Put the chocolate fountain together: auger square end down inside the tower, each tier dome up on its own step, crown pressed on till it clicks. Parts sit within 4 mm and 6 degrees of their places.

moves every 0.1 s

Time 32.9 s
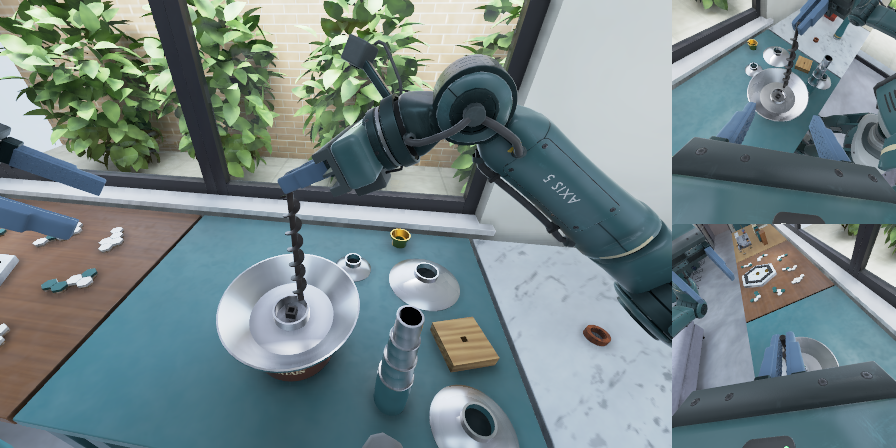C536 R484541329419551528535505594007e588557295 L435540312572564526533500406076e375570266 E508536

R491508499
R487514498501499500500
R489517498
R493516499
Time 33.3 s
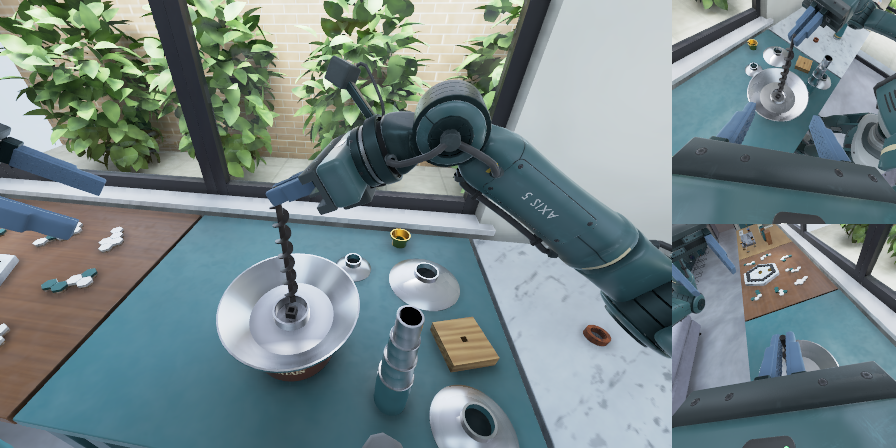C536 R480546329418549527531500595007e586560295 L435540312572564526533500406076e375570266 E508536

R497510500
R499504500
hold
hold
hold
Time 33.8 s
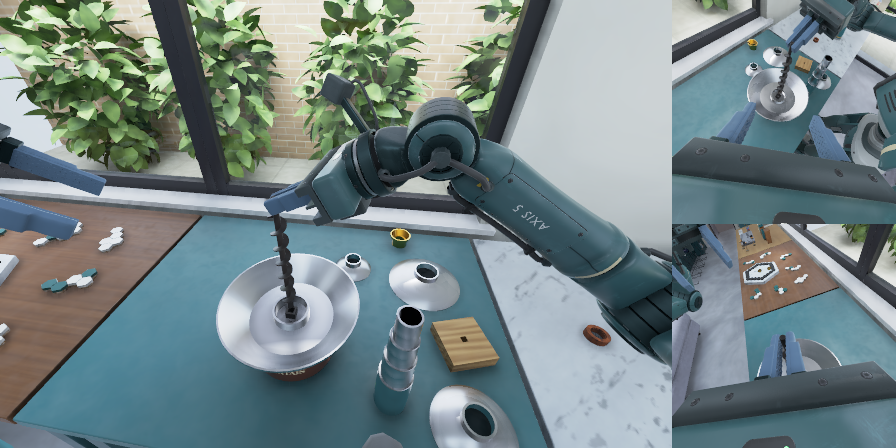C536 R479549329417549527531500595007e586561294 L435540312572564526533500406076e375570266 E508536

R500500500
R500501499
R500503499
R500505500
R500505500
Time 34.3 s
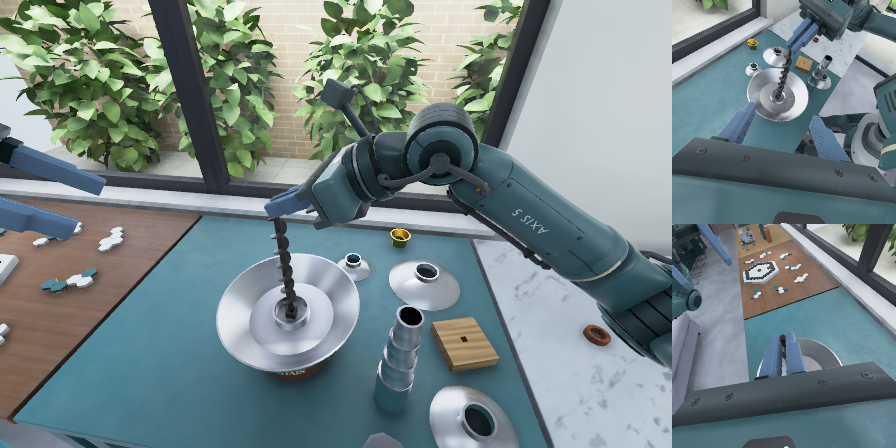C536 R479550329418549527532500595007e586562294 L435540312572564526533500406076e375570266 E508536

R501505500
R501505500
R500505500
R500507500500500499500
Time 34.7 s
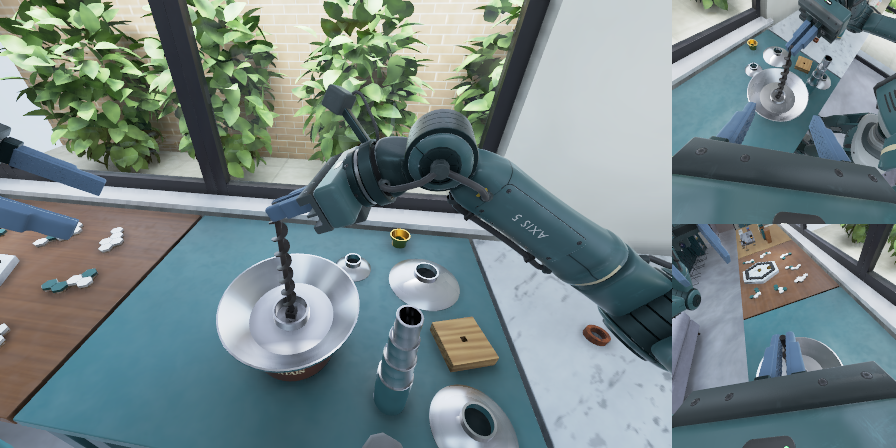C536 R479551329417549528532500595007e586563294 L435540312572564526533500406076e375570266 E508536

R500500501500500500500
hold
R499500501
hold
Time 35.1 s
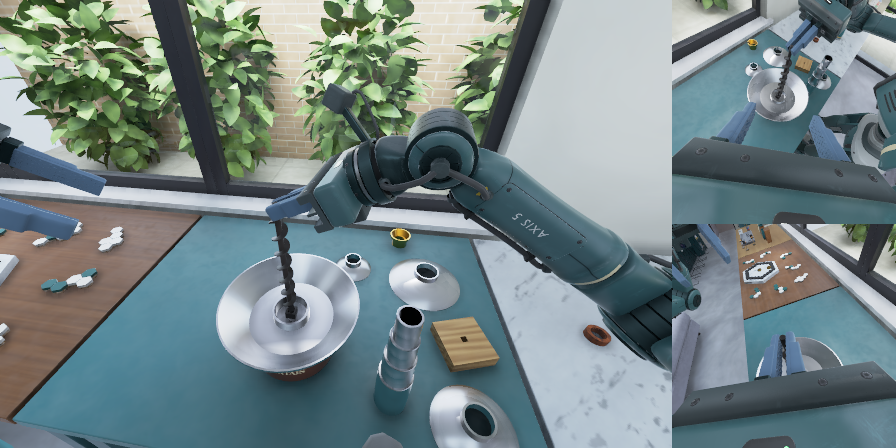C536 R479551329417549527532500595007e586563294 L435540312572564526533500406076e375570266 E508536

hold
hold
R500500500500499499500
R500501500500496499500
R500501500500494500500
